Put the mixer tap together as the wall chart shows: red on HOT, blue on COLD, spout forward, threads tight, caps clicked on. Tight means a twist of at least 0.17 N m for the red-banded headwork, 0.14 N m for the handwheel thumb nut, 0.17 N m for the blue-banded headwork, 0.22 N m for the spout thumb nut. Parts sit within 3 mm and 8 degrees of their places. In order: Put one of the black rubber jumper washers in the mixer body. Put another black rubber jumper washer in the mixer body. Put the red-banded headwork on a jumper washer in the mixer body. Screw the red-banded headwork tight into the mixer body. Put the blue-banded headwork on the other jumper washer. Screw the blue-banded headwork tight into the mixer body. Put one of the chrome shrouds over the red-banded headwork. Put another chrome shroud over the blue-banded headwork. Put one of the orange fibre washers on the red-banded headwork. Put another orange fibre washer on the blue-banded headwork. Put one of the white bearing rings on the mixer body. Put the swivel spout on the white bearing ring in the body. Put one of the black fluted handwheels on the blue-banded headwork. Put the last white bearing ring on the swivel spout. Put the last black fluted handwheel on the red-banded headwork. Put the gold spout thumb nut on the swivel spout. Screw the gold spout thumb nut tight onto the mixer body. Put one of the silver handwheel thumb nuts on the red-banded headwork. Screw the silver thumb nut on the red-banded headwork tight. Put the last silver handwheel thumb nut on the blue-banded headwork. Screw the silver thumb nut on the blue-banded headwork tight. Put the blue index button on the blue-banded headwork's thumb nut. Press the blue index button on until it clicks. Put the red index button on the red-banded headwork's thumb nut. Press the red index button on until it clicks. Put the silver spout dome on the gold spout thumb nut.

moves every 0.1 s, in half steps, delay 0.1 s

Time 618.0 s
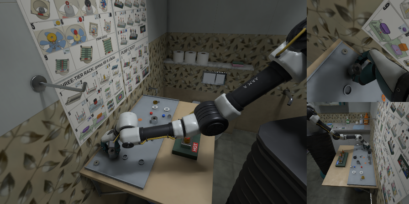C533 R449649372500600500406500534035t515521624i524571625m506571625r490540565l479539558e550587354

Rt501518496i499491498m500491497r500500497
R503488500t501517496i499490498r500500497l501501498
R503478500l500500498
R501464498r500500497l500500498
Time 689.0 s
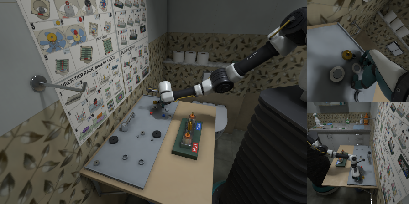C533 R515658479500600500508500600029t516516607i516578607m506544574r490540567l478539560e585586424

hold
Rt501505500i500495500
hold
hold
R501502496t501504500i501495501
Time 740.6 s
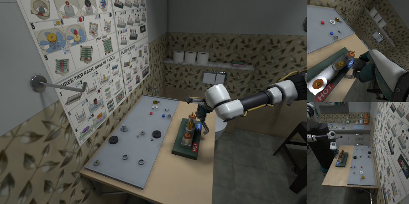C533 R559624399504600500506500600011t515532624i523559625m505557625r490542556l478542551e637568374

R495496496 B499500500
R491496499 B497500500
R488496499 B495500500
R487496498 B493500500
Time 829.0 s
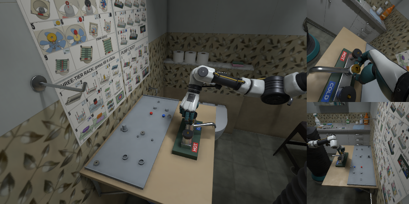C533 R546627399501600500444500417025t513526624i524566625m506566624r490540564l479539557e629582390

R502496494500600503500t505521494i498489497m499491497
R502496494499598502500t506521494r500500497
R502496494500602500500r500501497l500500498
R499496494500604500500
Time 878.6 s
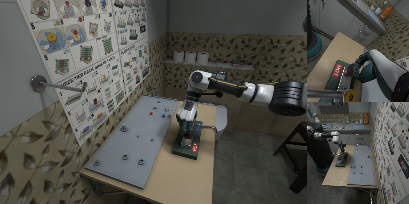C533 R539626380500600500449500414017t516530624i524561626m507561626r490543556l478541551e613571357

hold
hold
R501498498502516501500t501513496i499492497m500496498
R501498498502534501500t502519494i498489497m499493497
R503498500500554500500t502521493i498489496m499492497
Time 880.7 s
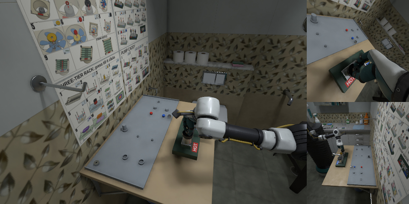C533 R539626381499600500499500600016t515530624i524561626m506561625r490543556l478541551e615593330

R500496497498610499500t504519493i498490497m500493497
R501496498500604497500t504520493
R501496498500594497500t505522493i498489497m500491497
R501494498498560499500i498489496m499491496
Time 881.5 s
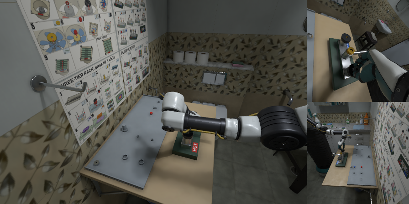C533 R539626381500600500586500550015t514531624i524561626m506561625r490543556l478541551e587575327

R501496498t501506499i499497499m500497499
R501496498500496500500t499499500i500501500m499501500
R501496498500486500500t500497500i500503500m500503500
R501496498497474500500t500496500i500505500m500505500
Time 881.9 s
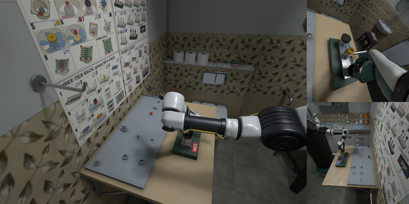C533 R539626381500600501586500551017t514529624i524562626m506562626r490543556l478541551e587575327

R501498498497454500500m500504500
R502498497500432500500t500499500
R504500495500412500500i500503500r500499502l500499502
R504498495500398500500t501500500r500497504l500499503
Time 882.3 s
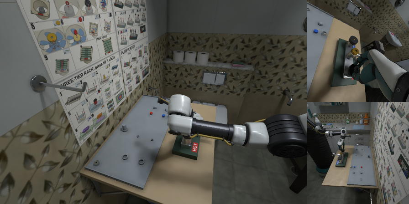C533 R539626381500600500564500576026t514526624i524566626m505567626r490543556l478541551e595583326

R504498498502392501500i500501499m501500499r500498506l501497504
R501498498502392501500r500499504l501499505
R501496498500390500500m501500500
R501496498500390500500r500500502l500500503
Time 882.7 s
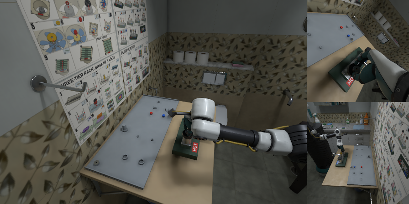C533 R539627381500600500493500600026t515526624i524568625m506567625r490540561l478539555e616594330

R501496498499392502500r500500502
R500496497499392502500r500500502l500500502
R500496497499396502500r500500502
R501496498497400500500r500500502
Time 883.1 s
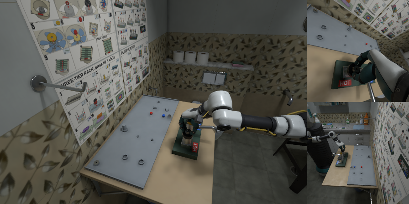C533 R539626381500600501423500564026t515526624i524568625m506567625r490540564l478539558e636590346

R500496500497410500500r500500502l501500501
R500496500499418502500
R500496500499422502500
R499496502498424499500
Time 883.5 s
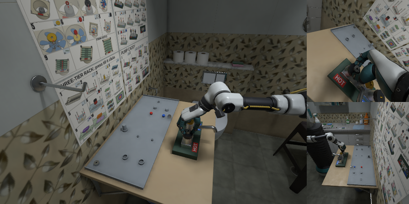C533 R539627380500600501400500500026t515526624i524568625m507567625r490540566l479539560e641578360

R499496502498424499500
R498496499497420500500
R500496500498416499500
R500494500500412500500
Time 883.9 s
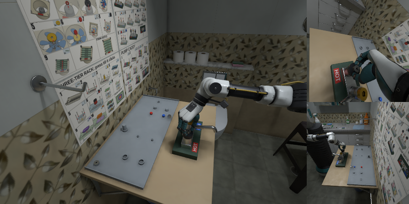C533 R539627381500600500415500447026t515526624i524568625m506567625r490540566l479539560e630574362

R499494494500432500500
R500494493500466500500
R505496496
hold
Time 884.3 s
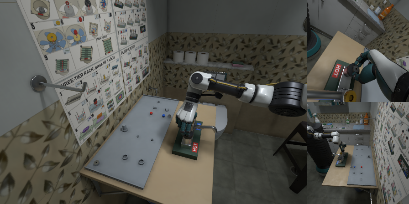C533 R538627381499600500448500415026t515526624i524568625m506567625r490540566l479539560e613571357

hold
hold
R500496497500502500500t500505500i500496500m500495500
R500496497500506500500
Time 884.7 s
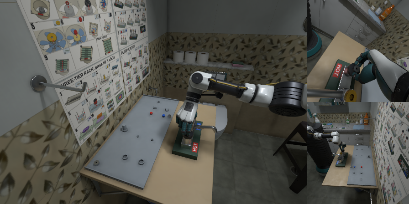C533 R539626381500600500449500414026t515526624i524568625m506567625r490540566l479539560e613571357

R502496497500516500500i500496500m500494500
R504496498500528500500t500499500i500495500
R504496498500548500500t501504499i500499500m500498499
R504498498500568500500t502512497i499496499m499495497r500500498l500500498
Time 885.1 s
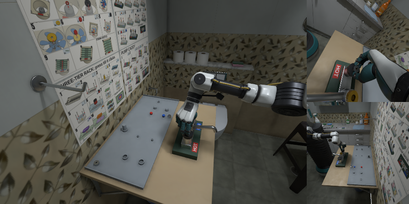C533 R539626381500600500439500420020t514528625i524563625m507562626r490540566l479539560e618572359

R504498498500578500500t503520494i498494498m499491496r500500497
R502496497500580500500t503522493i498491497m499489495l501500497
R500496497500580503500i498490496m500489495r500500497
R500496497500578503500r500500497l501501497
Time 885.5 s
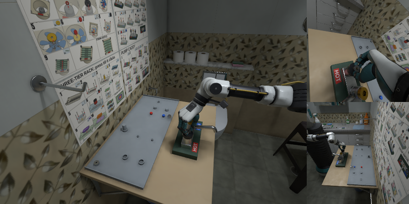C533 R539627381501600500407501462016t514531624i524563625m506562625r490540564l479539558e634574362

R500496497502578501500
R500496497500580500500r500500497l500500498
R500496497500588500500m500490496l500500498
R500496497500594500500r500501497l500500498
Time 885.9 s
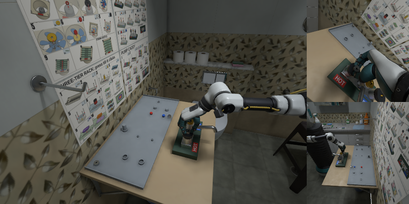C533 R539627381500600500401500512016t514531624i524562625m506561625r490540561l479540555e641580357

R500496497502602501500
R500496497503608500500i498491497r500501498l500501498
R498496499501610498500
R498496499500608497500
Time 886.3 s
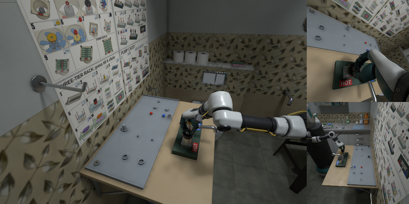C533 R539627381499600500441500581016t514531624i524562625m507561625r490541558l479540553e632593341

R498496499501610498500m499490496r500501499l500501499
R498496499501612498500
R498494499501610498500
R498494499500608497500r499501499
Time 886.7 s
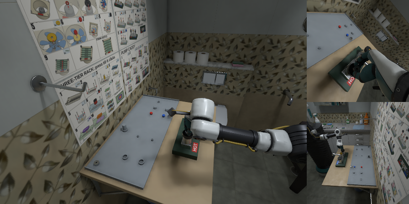C533 R539627380499600500517501599016t514531624i523562625m506561625r490542557l478542551e610592328

R500494500500604497500
R501494498498598499500
R501494498500566500500
hold
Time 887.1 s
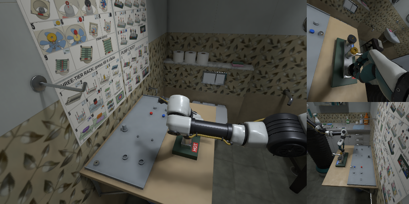C533 R539627380499600500580501560016t513531624i523562625m506561625r490543556l478542551e590578326

R502494497498506499500
hold
R501494498t505519494i499492498r500501500
Rt504514496i499494499m500492497
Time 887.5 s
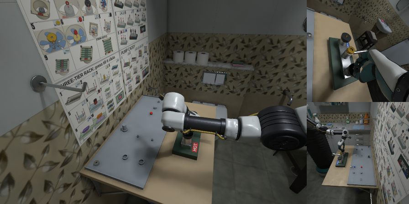C533 R539627380500600500587500550016t513531624i523562625m506561625r490543556l478542551e587575327

Rt503512497i499495499m500493498
R501494498500498500500t501505499i499498499m500497499
R501494498500496500500t500499500i500500499m500501500r500499500
R501496498502488501500t500498500i500503500m500503500
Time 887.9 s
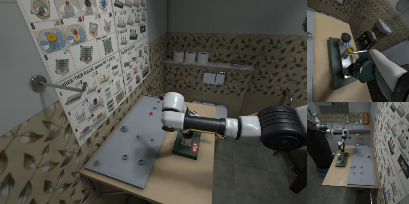C533 R539627380500600500586500550017t514530624i523563625m506562626r490543556l478542551e587574327

R501496498502476501500t500497500i500504500m500504500
R501496498500454500500i500503500
R502496497500434500500i500500499
R504498498500414500500t500499500i500499500m500501500r500500501l500500501
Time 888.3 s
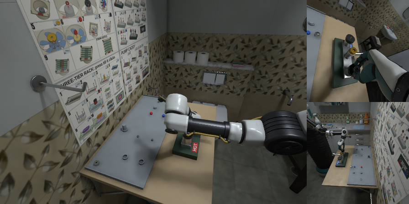C533 R539626381500600500575500566024t513528624i524566625m505566626r490542556l478542551e591580326

R504498498500400500500t501499500i500500501r500499504l500498504
R504496498500392500500i500501501l500499503
R502496497502392501500m501501499r500498507l501498505
R501496498502392501500t501500500i500501500r500499505l500500503
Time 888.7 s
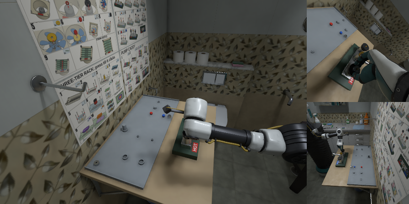C533 R539627381500600499515501599025t514527624i524566626m505567626r490541559l478540554e610592328

R501498498500390500500r500499505l500500503
R501498498500392500500r500500502l500500502
R501496498499392502500r500500502
R500496497499394502500
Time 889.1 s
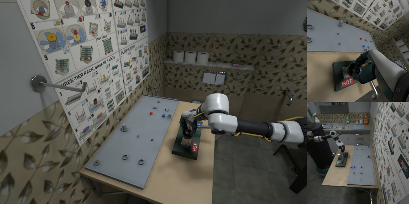C533 R539627381501600501439500579026t515526624i524567626m506567625r490540565l478540558e631593341

R500496497497402500500l501500501
R501498498497410500500
R500496500497416500500
R500496500497422500500l500499501
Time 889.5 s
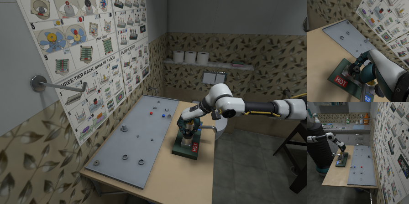C533 R539627380501600501401500517026t515526624i524567626m506567625r490540566l479540559e641581357

R499496502499422502500
R500496503499424502500
R500496500498422499500
R498496499498418499500
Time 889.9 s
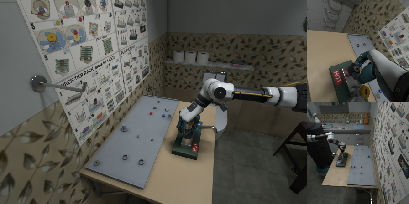C533 R539627381500600501408500460026t515526624i524567626m506567625r490540566l478539560e634574362

R498496499500412500500
R501494496500430500500
R502494494498464499500
hold
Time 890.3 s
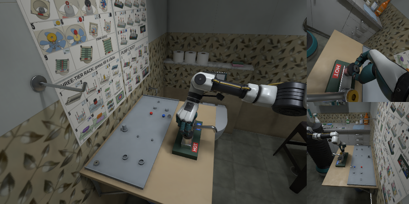C533 R539627381499600500445500417027t515526624i524567626m506567625r490540566l478539560e615572358

hold
hold
Rt500502500i500498500
Rt500505500i500495500m500496500
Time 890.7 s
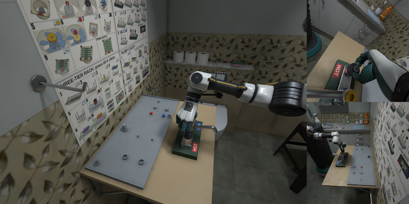C533 R539626381500600500449500414026t515526624i524567626m506567625r490540566l478539560e613571357

R502496497502504501500t500505500i500495500
R502496497502514501500t500505500i500495500m500496500
R502496497500528500500t500500499i500499500m500496501
R503498500500550500500t501508498i499496499m500498499r500500499l501500499
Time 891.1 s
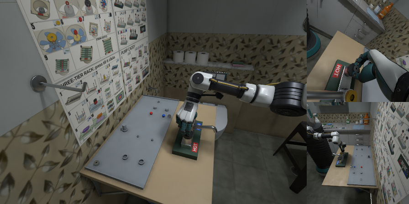C533 R539626381500600500447500415020t515529625i524563626m506564625r490540566l478539560e615572358

R503498500500570500500t503516495i499492497m500495497r500500497l501500497
R504496498500578500500t504523493i498489496m499492496
R502496497499578502500t504521493r500500497
R501496496500576503500i498488496r500500497l501501497
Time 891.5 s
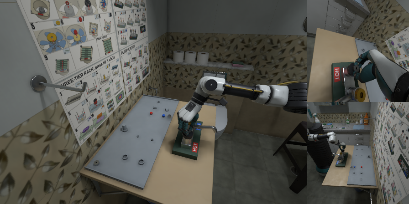C533 R539627381501600500413501450016t514531624i524563625m506562624r490540564l479539557e631574362

R499496494502580501500
R499496494500580500500r500500497
R499496494499582502500r500500497l500500498
R499496494502588501500
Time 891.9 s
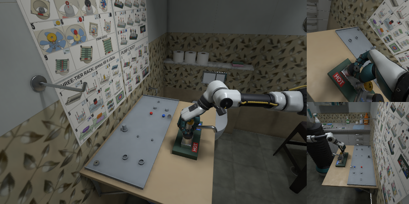C533 R539627381500600500400500505016t513531624i524563625m506562625r490540561l479540555e641578360

R498496496502594501500t505520493i498488496r500501497l500500498
R498496496500602500500
R497496498501606498500
R497496498501610498500r500501499l500501499
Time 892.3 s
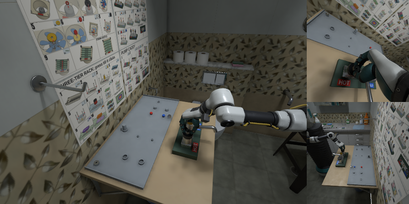C533 R540627381499600499426500567016t513532624i524563625m506562625r490540558l479540552e636590346

R497496498501610498500
R497496498501610498500
R497494498501610498500t506521493r499501499l500501499
R498494499501610498500
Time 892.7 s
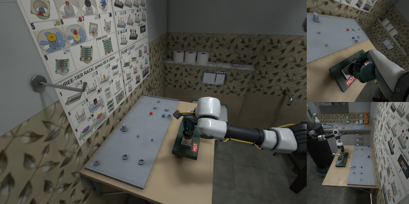C533 R539627380499600499497501600016t513531624i524562625m506561624r490541557l479541551e616594330

R497494500501610498500
R497494500500604497500
R498494499500596497500
R500494500501564498500
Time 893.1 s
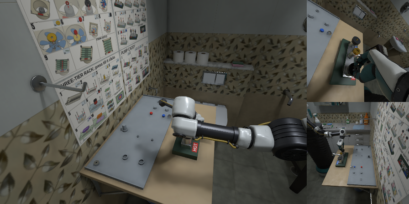C533 R539627380499600500569501573016t513531624i524562625m506561625r490542556l478542551e594582326

R500494500500528500500
R502494501500506500500t508520493i498488496r500501500
hold
R500494500t507518494i498490496m500494497
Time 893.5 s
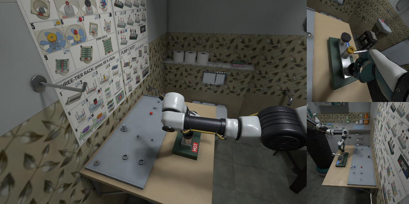C533 R539627380500600500587500550016t513531624i524562625m506562625r490542556l478542551e587575327

R500494500500498500500t502508498i499496499m500497499
R500494500500496500500t499499500i500501500m500501500r500499500
R502494501500488500500t499497500i500502500m500503500
R500494500500476500500t499496500i500504500m500504500
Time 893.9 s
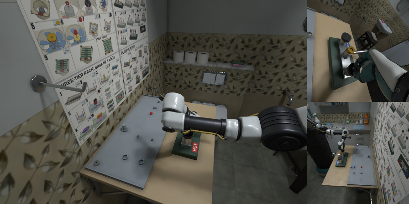C533 R539627380500600500586500551017t513530624i524563625m505562625r490543556l478542551e587575327

R501496498500456500500t500497500m500503500
R502496497500434500500
R504496498502414501500r500500501l500500501
R504496498502398501500t501500500r500500502
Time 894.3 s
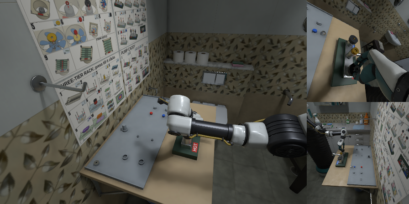C533 R539627381500600500566500575025t513527624i524567625m506566625r490542556l478542551e595583326

R504496498500392500500m500501500r500498503l500499503
R502496497500390500500t502500500r500499505
R501496498502392501500m501501500l501498505
R500498497502392501500r500500503l500500503
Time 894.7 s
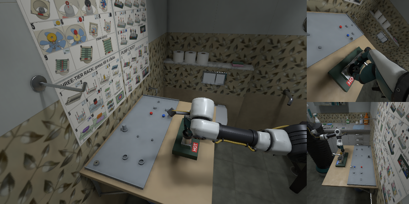C533 R539626381500600500494500600026t514526624i524567626m506567625r490540559l478541553e616594330

R500496497500392500500r500500502l500500503
R501496498497390500500r500500502l500500502
R501496498497396500500r500500502
R500496497499402502500r500500502l501500502
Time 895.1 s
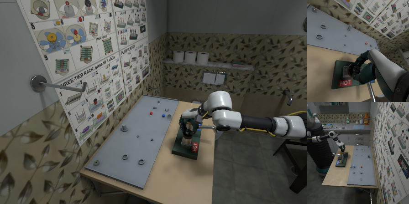C533 R539627380501600501424500564026t515526624i524567626m506567625r490540563l478540557e636590346

R498496499499408502500r500500502
R500496500497418500500l500500501
R499496502497424500500r500500501l500499501
R499496502497424500500
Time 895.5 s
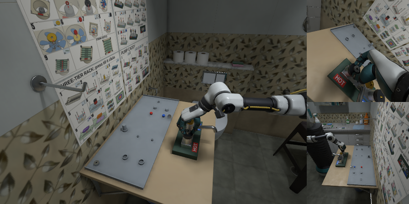C533 R539627380501600501400501502026t515526624i524567626m506567625r490540565l479540559e641578360

R499496502497422500500
R500496500500422500500
R500496500500418500500
R500496500500412500500
